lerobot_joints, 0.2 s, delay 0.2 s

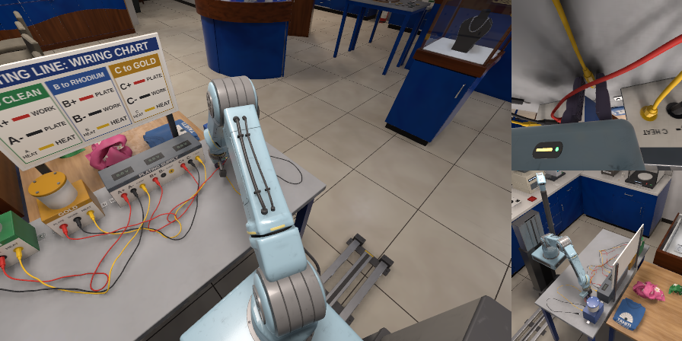R joints 22 53 3 94 -5 21 -16, 636 -197 16, 27 -5 -96, 16 99 0, 18. Torso joints 545. Base. Camera 1 132 713, 52 -45 -73, -65 -76 0
{"j1.pos": 22.0, "j2.pos": 53.1, "j3.pos": 3.4, "j4.pos": 93.7, "j5.pos": -5.2, "j6.pos": 20.6, "j7.pos": -16.2, "grip.pos": 24, "t1.pos": 545.4, "forward.pos": 0.0, "left.pos": 0.0, "turn_left.pos": 0.0}

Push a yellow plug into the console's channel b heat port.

{"j1.pos": 22.0, "j2.pos": 53.1, "j3.pos": 3.4, "j4.pos": 93.7, "j5.pos": -5.2, "j6.pos": 20.6, "j7.pos": -16.2, "grip.pos": 2, "t1.pos": 545.4, "forward.pos": 0.0, "left.pos": 0.1, "turn_left.pos": 0.0}
